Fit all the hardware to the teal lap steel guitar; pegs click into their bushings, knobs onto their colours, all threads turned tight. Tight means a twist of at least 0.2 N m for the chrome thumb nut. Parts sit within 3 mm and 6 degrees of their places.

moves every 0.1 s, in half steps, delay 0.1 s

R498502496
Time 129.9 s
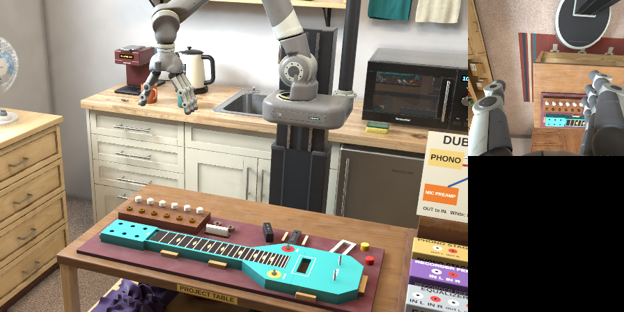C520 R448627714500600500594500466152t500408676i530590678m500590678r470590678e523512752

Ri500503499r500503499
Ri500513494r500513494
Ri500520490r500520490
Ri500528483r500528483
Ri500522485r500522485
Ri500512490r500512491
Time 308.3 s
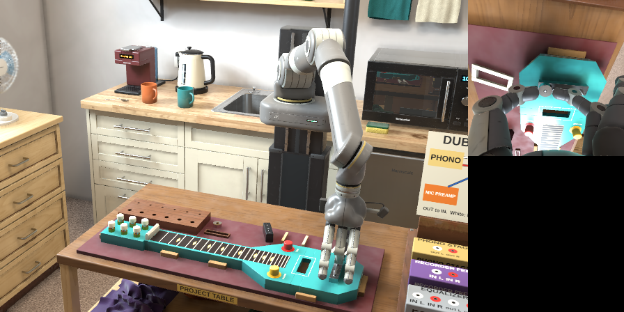C520 R574684565500600500492500400023t500476658i530625657m500522660r470624657e564567647

R497504495500392500500
R500504496500392500500
R501502497500394500500
R498504496500396500500
R498504496500396500500
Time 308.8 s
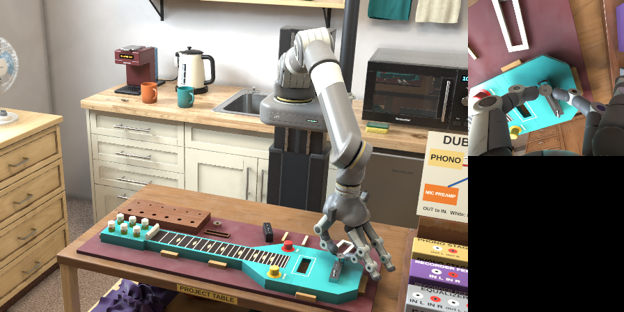C520 R574684565500600500575500434023t500476658i530625657m500522660r470624657e558567647

R501504497500398500500
R501504497501430502500
R500504496501472502500
hold
R498502496502500499500
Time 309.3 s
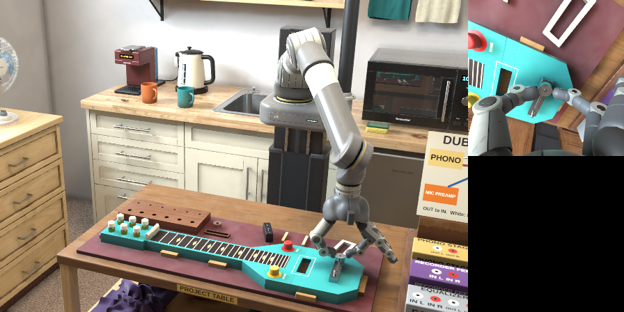C520 R574684565499600500600501501023t500476658i530625657m500522660r470624657e553568646

hold
hold
R500504496500504500500t500502500m500498500
R500504496500512500500t500505500m500495500
R498504496500530500500
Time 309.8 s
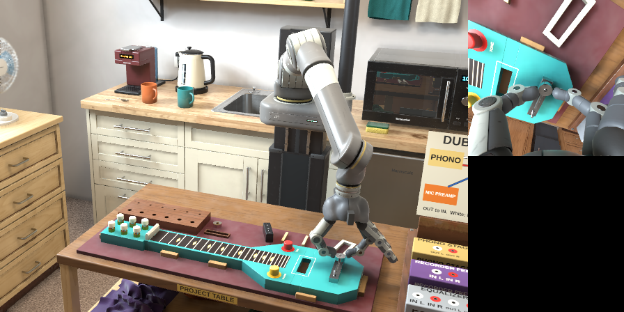C520 R574684565500600500600500499022t500476658i530625657m500521660r470624657e553568646

R500504496500550500500t500499500m500495500
R500504496500574500500t500500499i500499501m500497498r500499501
R500504496500594500500t500501498i500493506m500496497r500495504
R497504495500602500500m500498498r500493505
R498504496500604500500t500504499i500492506m500496499r500493506
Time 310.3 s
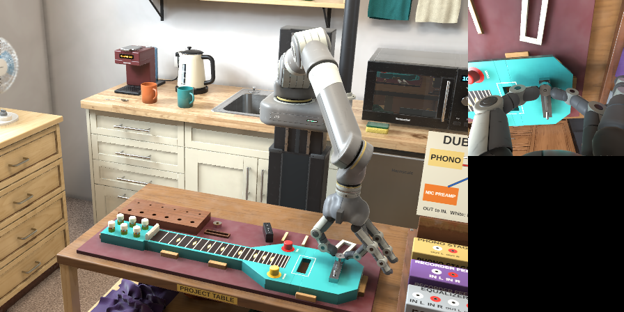C520 R574684565500600500578500438018t500477657i530621660m500518660r470622659e559567646

R498504496500606500500i500492506r500494505
R498504496500608500500i500492506r500495504
R498504496500608500500t500503499i500492505r500492505
R498504496500608500500i500493504m500496498r500492505
R498504496500608500500
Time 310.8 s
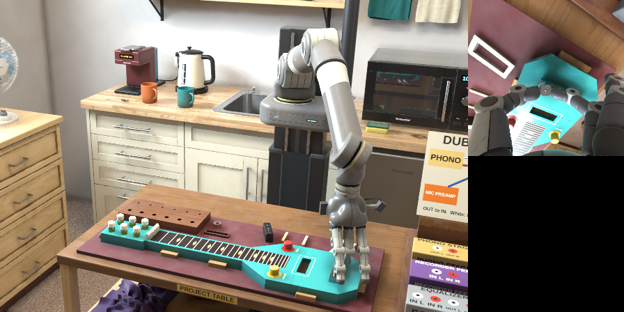C520 R574684565500600500488500401018t500478658i530609668m500519660r470612667e566567647

R498504496500608500500
R500504496500592500500i500499501r500497502
R500504496500550500500
hold
hold
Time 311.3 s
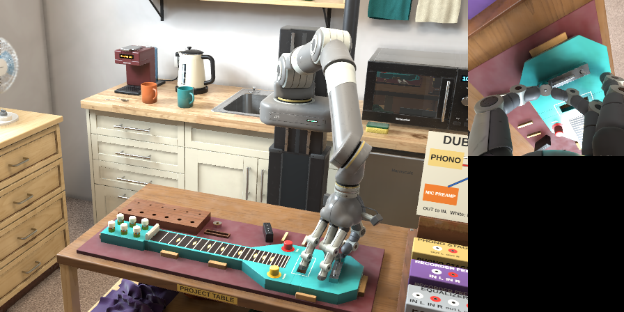C520 R574684565500600500423500436018t500478658i530606670m500519660r470606670e571567648

R500504496500514500500
R500504496500532500500t500507496i500502499m500488494r500502499
R500504496500546500500t500510495m500484492
R500504496500554500500t500511494m500483491
R500504496500558500500
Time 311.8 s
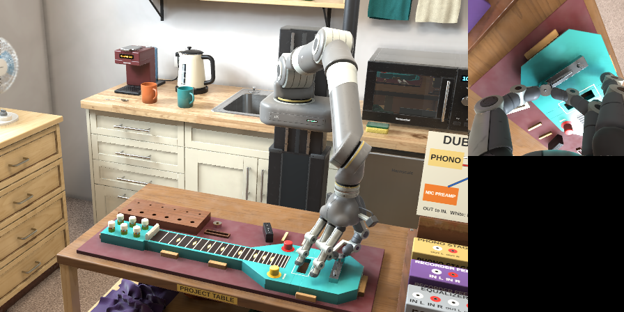C520 R574684565500600500411500454018t500478658i530607670m500519660r470607670e573567648

R500504496500558500500t500512494m500481490
R500504496500558500500i500499500
R500504496502560499500t500513493m500480489r500499501
R500504496502560499500
R500504496501560502500i500499501m500478487r500498501
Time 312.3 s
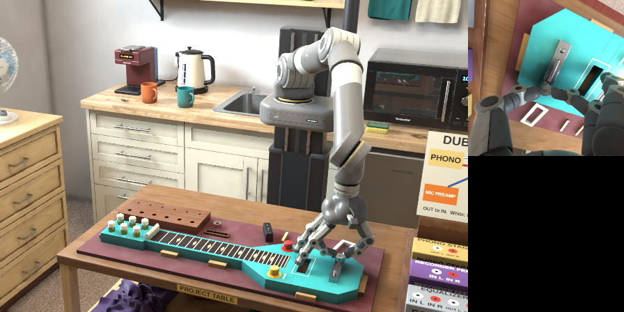C520 R574684565501600500401501514017t500478658i530607670m500519660r470607670e578568648

R500504496501560502500t500514492i500498501r500498501
R500504496500560500500
R500504496500560500500i500498501m500476486r500498501
R500504496500558500500t500515491i500498501m500475485
R500506496500544500500
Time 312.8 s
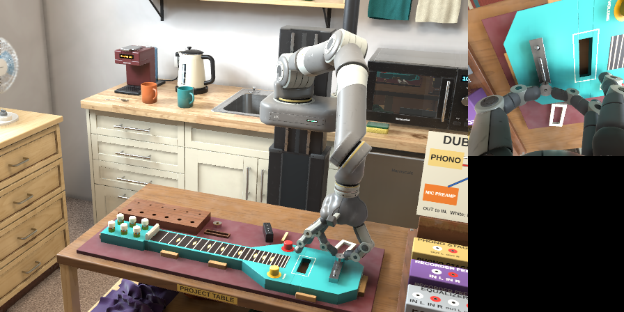C520 R574684565500600500423500564018t500478659i530604671m500519661r470605671e583570649

R501506497500530500500t500516490i500498501m500474484r500498501
R501506497502522499500t500517490i500498501m500473483r500498501
R501506497502522499500
R500506496500522500500t500518489i500498502m500471482r500497502
R501506497500522500500
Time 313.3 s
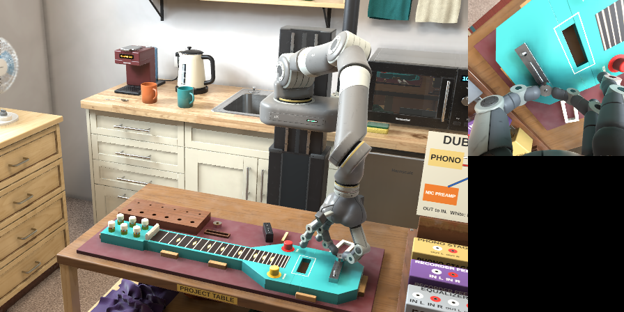C520 R574684565500600500443500582018t500478659i530602672m500520661r470602672e585571649

R503506496500522500500t500519488i500497502m500470481r500497502
R503506496500520500500
R503506496500520500500t500520487m500469479r500498501
R500506496503522501500i500498501r500498501
R500506496502522499500
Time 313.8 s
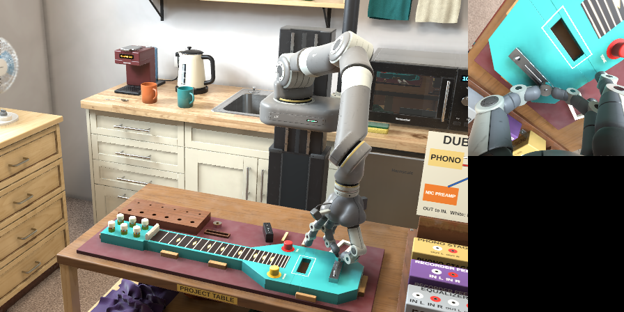C520 R574684565500600499457501590018t500478659i530599674m500519661r470599674e586571650

R500506496500522500500t500520486i500497501m500468478r500498501
R500506496500536500500
R500506496500552500500t500521486i500498501m500468477r500497501
R500504496500560500500
R500504496500560500500
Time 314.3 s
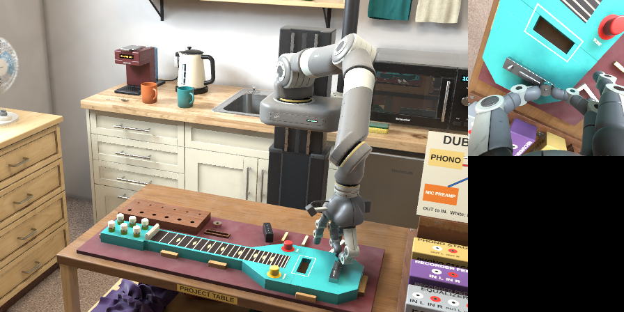C520 R574684565500600500492500600017t500479659i530596676m500519661r470596676e590573650

R498504496500488500500
hold
hold
hold
Ri500499500m500468478
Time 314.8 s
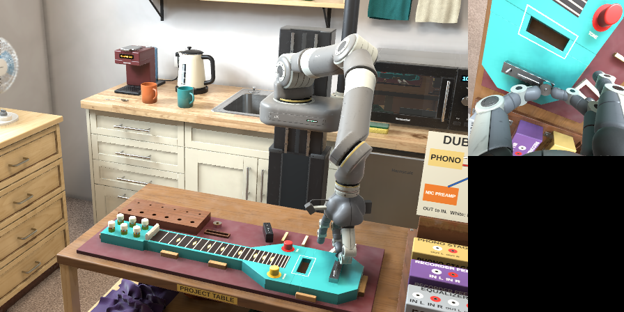C520 R574684565500600499493501600017t500479659i530596676m500519661r470595676e590573650

Rt500515491m500476486
Rt500505498m500492497
R498502496t500499500i500501500m500501500
Rt500497500m500502500
R497500495t500496500m500504500
R498492496t500494500i500505497m500507500r500505497
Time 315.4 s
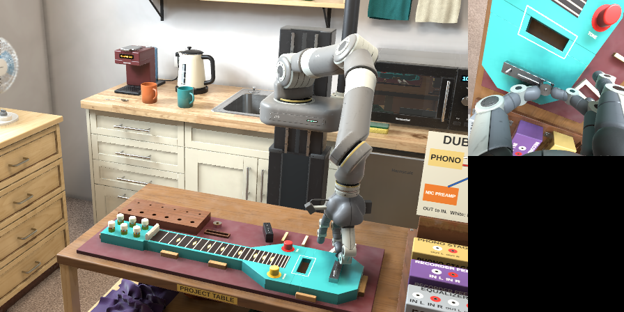C520 R574684565500600500493500600018t500478659i530596676m500519661r470595676e590573650

R496484500t500494499i500516491m500507499r500516491
R481482512i500520488r500517491
R462484526500498500500t500498499i500516490r500521487
R439490543i500514490r500515489
R421498556502498499500i500510492r500511491
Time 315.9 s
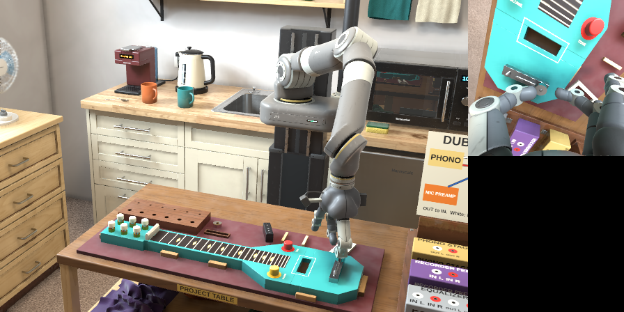C520 R568679570500600499492501600032t500471658i530615665m500527660r470616664e588564653

R410502566502496499500
R404504571501494502500
R403502574501496502500i500502498r500502499
R403502574503496501500
R400504573503496501500
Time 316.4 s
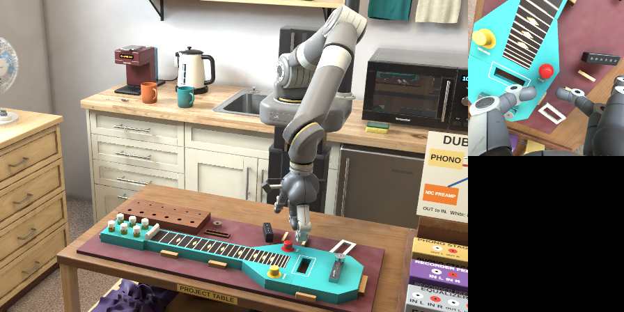C520 R543678590500600499488501599033t500471658i530624657m500527660r470625657e577550657

R400504573503496501500
R402502572502494499500
R403502574
R401504575501496502500
R404506571501496502500
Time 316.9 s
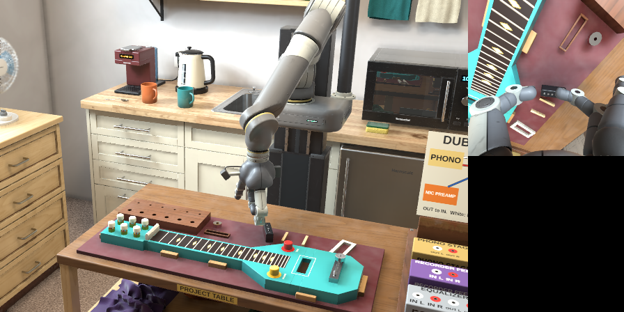C520 R516679611501600499484501599033t500471658i530625657m500527660r470625657e561542661

R408512567503496501500
R417522558503496501500
R444540540
R469552523
R486548507
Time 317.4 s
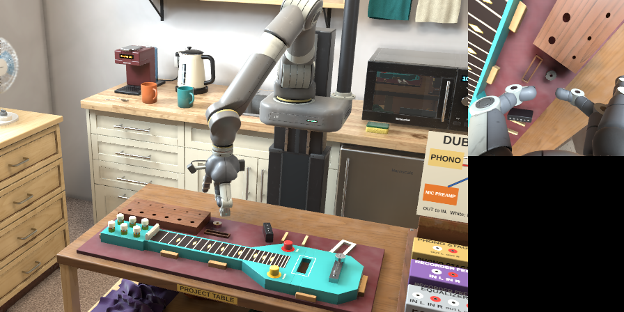C520 R496683626500600500480500598033t500471658i530625657m500527660r470625657e549542661

R496536500
R498520496
hold
hold
R499504498t500501500m500499500
R497516499t500505500m500495500
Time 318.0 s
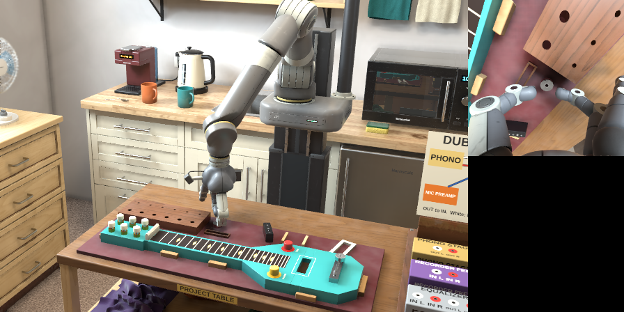C520 R494691628500600501480499598033t500471658i530625657m500527660r470625657e546547658

R496526500497500499500
R496522500m500495500
R497514499500500500500t500503500m500495500
Rt500503500m500495500
Rt500503500m500495500
